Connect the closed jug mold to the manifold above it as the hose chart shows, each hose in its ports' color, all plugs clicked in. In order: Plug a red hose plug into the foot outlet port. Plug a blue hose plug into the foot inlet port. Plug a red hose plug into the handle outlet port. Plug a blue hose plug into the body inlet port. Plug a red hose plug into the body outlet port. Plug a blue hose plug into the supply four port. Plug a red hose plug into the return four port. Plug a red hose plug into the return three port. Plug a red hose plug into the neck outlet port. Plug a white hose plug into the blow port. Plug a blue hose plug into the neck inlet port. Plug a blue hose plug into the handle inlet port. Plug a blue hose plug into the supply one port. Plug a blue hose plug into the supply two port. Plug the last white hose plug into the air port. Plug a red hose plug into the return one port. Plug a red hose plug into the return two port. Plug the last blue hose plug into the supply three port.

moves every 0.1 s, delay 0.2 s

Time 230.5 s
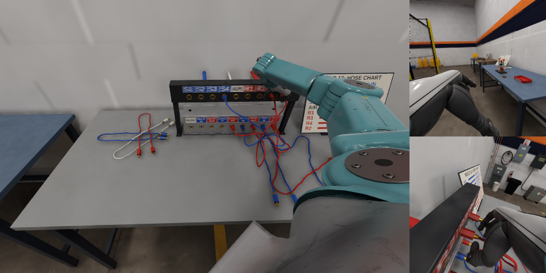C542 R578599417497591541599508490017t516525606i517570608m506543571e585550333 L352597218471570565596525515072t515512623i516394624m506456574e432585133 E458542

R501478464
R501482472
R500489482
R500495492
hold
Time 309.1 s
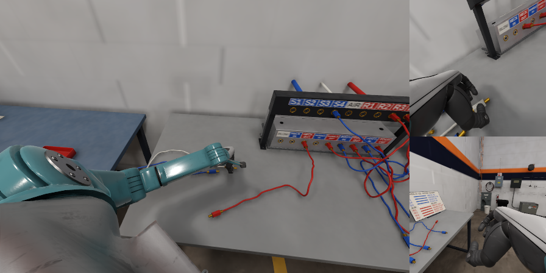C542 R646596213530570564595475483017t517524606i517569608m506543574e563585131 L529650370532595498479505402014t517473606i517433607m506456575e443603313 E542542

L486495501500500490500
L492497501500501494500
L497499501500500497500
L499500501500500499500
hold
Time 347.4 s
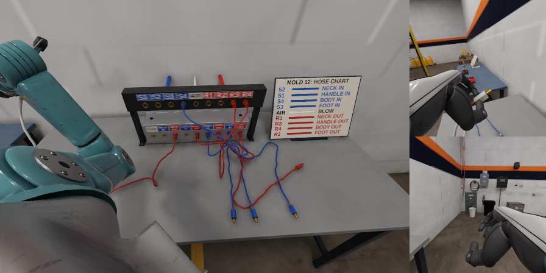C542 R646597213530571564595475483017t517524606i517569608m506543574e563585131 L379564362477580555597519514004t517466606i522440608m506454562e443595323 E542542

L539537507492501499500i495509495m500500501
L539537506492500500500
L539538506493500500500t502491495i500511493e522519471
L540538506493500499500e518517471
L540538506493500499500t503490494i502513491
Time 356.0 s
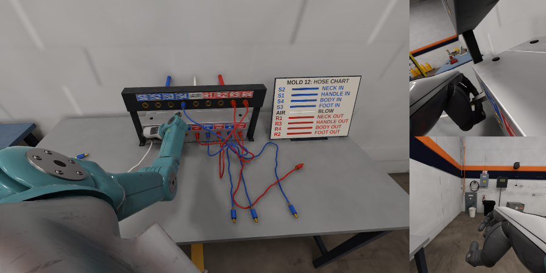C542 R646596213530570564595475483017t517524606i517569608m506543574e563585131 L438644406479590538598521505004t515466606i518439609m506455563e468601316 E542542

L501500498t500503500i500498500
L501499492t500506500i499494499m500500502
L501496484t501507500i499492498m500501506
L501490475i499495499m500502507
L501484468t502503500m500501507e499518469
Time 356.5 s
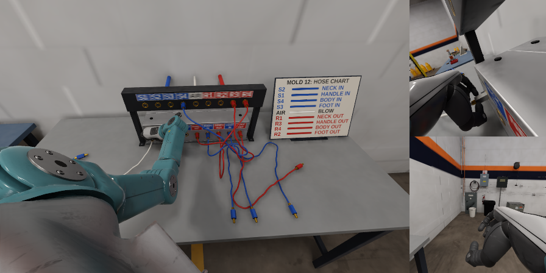C542 R646596213530571564595475483017t517524606i517569608m506543574e563585131 L438643403479590539598521504013t515472606i517432608m506456565e469604312 E542542

L501479464m500500506e488518468
L502478464i500501500e478516472
L502483472e478511481
L502489482e487506489
L501495492
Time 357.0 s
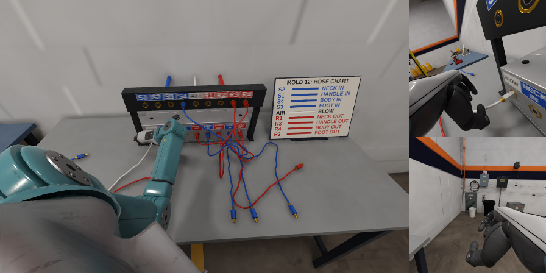C542 R646596213530570564595475483017t517524606i517569608m506543574e563585131 L439633385479590539598521504016t517475606i517431608m506457574e462612297 E542542

L500499497
hold
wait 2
B500500501
B499503510
B496508525
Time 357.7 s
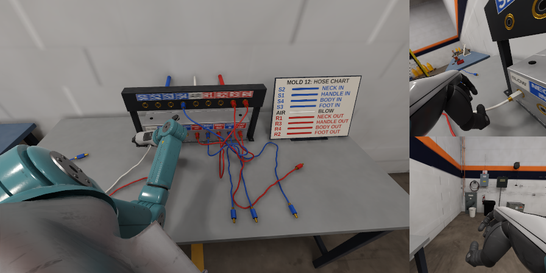C542 R646596213530570564595475483017t517524606i517569608m506543574e563585131 L439632383479590538598521505016t517475606i517431608m506457574e461613296 E542542

B493513542
B491517555
B489519562
B489519563
B490517559
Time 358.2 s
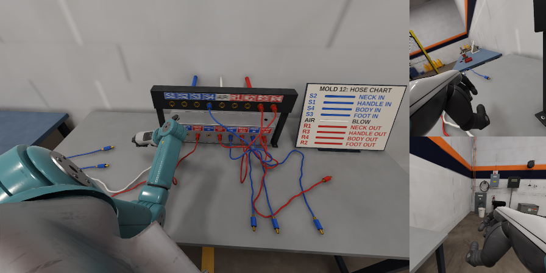C542 R646596213530571564595475483017t517524606i517569608m506543574e562585129 L439632383479590538598521504016t517475606i517431608m506457574e464613296 E542542

B492514549
B495510534
B498505516
hold
hold
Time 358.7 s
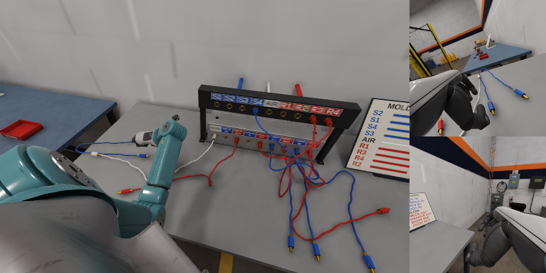C542 R646596213530571564595475483017t517524606i517569608m506543574e563585131 L439632383479590538598521504016t517475606i517431608m506457574e461613296 E542542

hold
hold
hold
hold
L499499500500502500500t500499501i500502500
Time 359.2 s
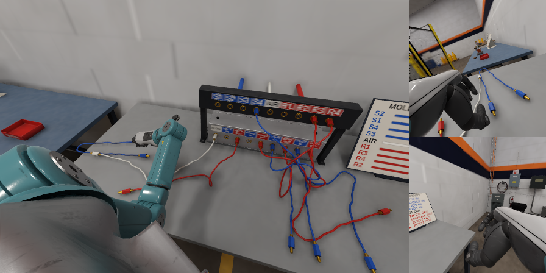C542 R646596213530570564595475483017t517524606i517569608m506543574e563585131 L439632383479590538598521505016t517475606i517431608m506457574e461613296 E542542

L498497501500505500500t500499500i500502499
L496495501500508499500t501495499i501506498m500500498
L494492501500512498500t500499500i500501500m500500501e479503493
L492491502499516498500i500499500m500500501e467502492
L491490503499518498500t500502501e467501491
L492489503500519498500i500499500e472500490
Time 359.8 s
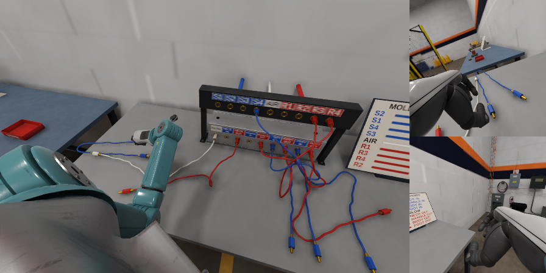C542 R646596213530570564595475483017t517524606i517569608m506543574e563585131 L437629384488590541597519487012t517472606i517434607m506457574e452614293 E542542

L492488502500519498500
L491488502500519498500
L491489503500518498500
L491489504500518498500
L491489503499519498500
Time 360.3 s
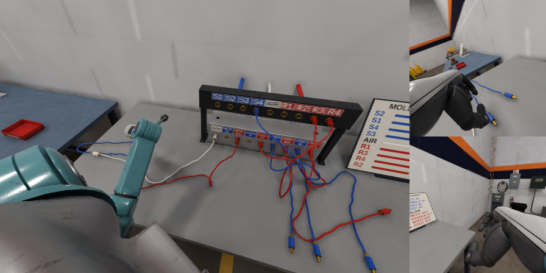C542 R646596213530570564595475483017t517524606i517569608m506543574e563585131 L433624385504591542589516457014t517474607i517433607m506457574e438613288 E542542

L491489503499519498500
L491492503500519498500
L492497503500519498500e471489494
L491503503500518498500e472488493
L491508503500518498500
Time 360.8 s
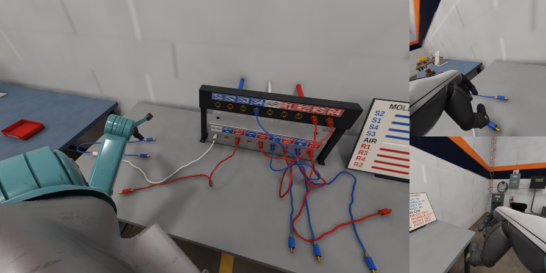C542 R646596213530570564595475483017t517524606i517569608m506543574e563585131 L430619387521591536569513429014t517474607i517433607m506457574e423608286 E542542

L491512502499519498500
L491514502499519498500
L490514502500518497500
L490514502500518497500
L491515503500519498500
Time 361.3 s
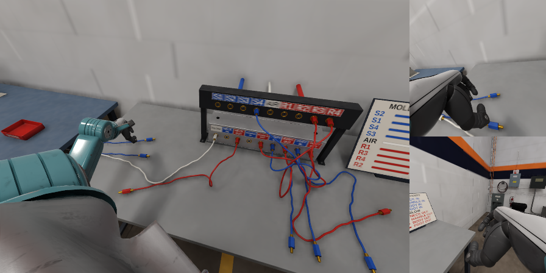C542 R646596213530570564595475483017t517524606i517569608m506543574e563585131 L425624388534590525541510409014t517474607i517433607m506457574e411601283 E542542

L491515503500519498500
L491515502499518498500
L491515502499518498500
L493515503500518498500
L496518503500515498500
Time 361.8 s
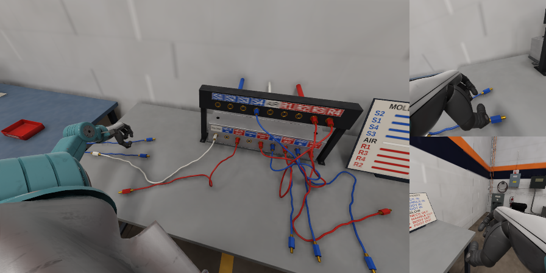C542 R646596213530570564595475483017t517524606i517569608m506543574e563585131 L421632389544589511509508401014t517474607i517433607m506457574e403593289 E542542

L498523502500511499500
L502525501500507500500
L504524500
L504519500500501500500
L503512500
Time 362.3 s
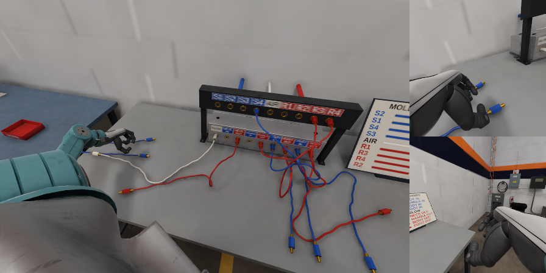C542 R646596213530570564595475483017t517524606i517569608m506543574e563585131 L420644390547588501488508401014t517474607i517433607m506457574e407594297 E542542

L501506500
hold
hold
hold
L503503500
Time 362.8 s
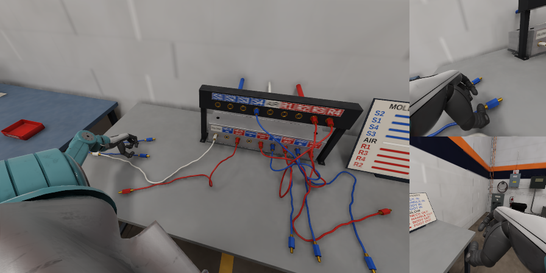C542 R646596213530570564595475483017t517524606i517569608m506543574e563585131 L421648390548588501487508401014t517474607i517433607m506457574e408594298 E542542

L506508499500499500500
L509514499
L511517499500499501500
L510518499500499501500
L507516499
L505511500
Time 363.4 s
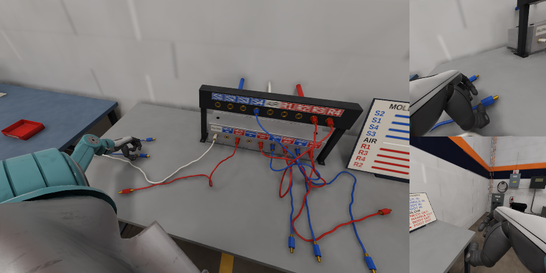C542 R646596213530570564595475483017t517524606i517569608m506543574e563585131 L425655389547588502489508401014t517474607i517433607m506457574e412598297 E542542

L503506500
L501503500
hold
hold
Lt500497500i500502500
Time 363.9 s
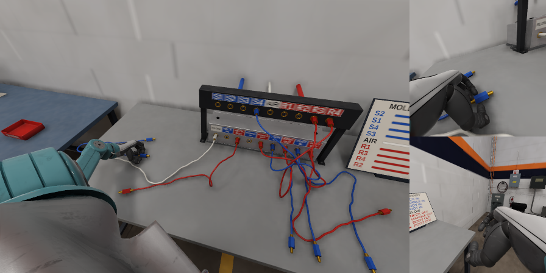C542 R646596213530570564595475483017t517524606i517569608m506543574e563585131 L426658389547588502489508401014t517474606i517433607m506457574e414599298 E542542

Lt500495500i500505500
hold
Li501505500
Li500502500
Lt500499500i500499500
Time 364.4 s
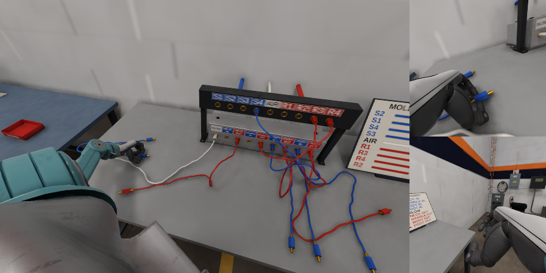C542 R646596213530570564595475483017t517524606i517569608m506543574e563585131 L426658389547588502489508401007t518469606i518437608m506457574e413598298 E542542

Lt500498498i501504498
Lt501489494i503514493m500500498
Lt502480489i504521487m500500497
Lt503479488i504521486m500500497
Lt504477487i504522486m500500497
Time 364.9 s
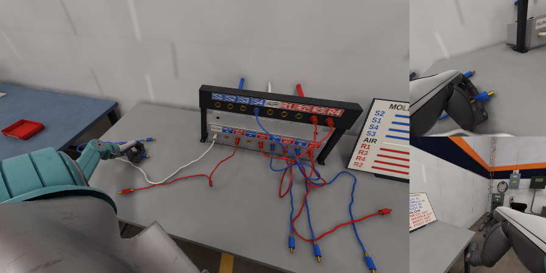C542 R646596213530570564595475483017t517524606i517569608m506543574e563585131 L426658389547588502489508401004t517467605i519440606m506457572e414599298 E542542

Lt503480489i503519489m500500497
Lt502484492i503516492m500500497
Li503516491m500500497
Lt503482490i504519489m500500497
Lt503478487i504521486m500500497
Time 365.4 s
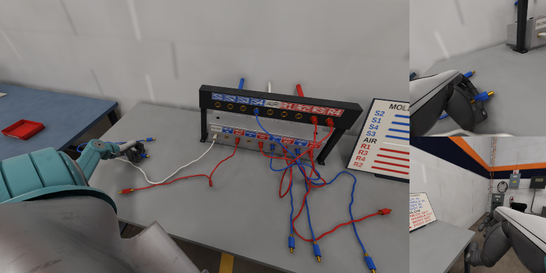C542 R646596213530570564595475483017t517524606i517569608m506543574e563585131 L426658389547588502489508401003t518467606i518440607m506456567e413599298 E542542

L500499500t503477486i505522485m500500497
L500496499m500499498
L498489498t503479487i504521486m500499498
L495481497t503483490i504518489m500499498
L490472495t502487493i503515492m500499498
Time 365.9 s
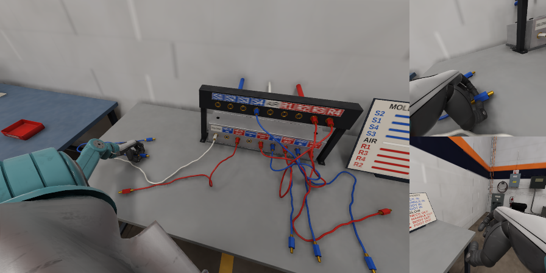C542 R646596213530570564595475483017t517524606i517569608m506543574e563585131 L426656389547588502489508401003t517466606i518440608m506456563e412598296 E542542

L486466492t502491495i502511494m500499498
L481461488t501491495m500499499
L478458486t501489494i503512493m500500501
L476456485t501486493i503514491
L475456485t501484491i503516489
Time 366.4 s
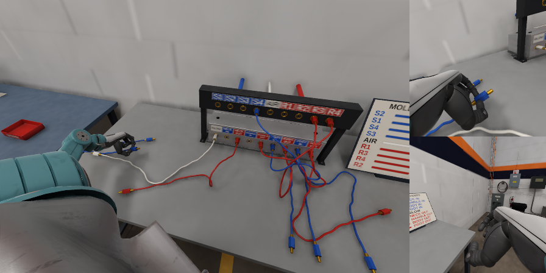C542 R646596213530570564595475483017t517524606i517569608m506543574e563585131 L418637384547588502489508401004t519467606i519440608m506454561e403593289 E542542

L474457484t501482489i502519487
L474457484t502479488i505520486
L475456484t502477486i505522484e484480489
L475456485
L474456485
